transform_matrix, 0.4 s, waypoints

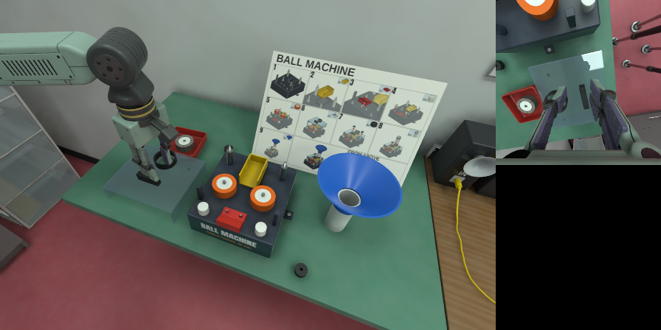R 523 -248 128, 0 0 -100, -79 62 0, 40. Base. Camera 131 -409 556, 66 -7 -75, -8 -100 3
matrix: -0.615 -0.788 0.003 0.523 -0.788 0.615 -0.004 -0.248 0.002 -0.005 -1.000 0.128; gripper: 0.040
base: 0.000 0.000 0.000

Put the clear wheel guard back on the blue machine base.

matrix: -0.432 -0.902 0.000 0.536 -0.902 0.432 -0.005 -0.208 0.004 -0.002 -1.000 0.119
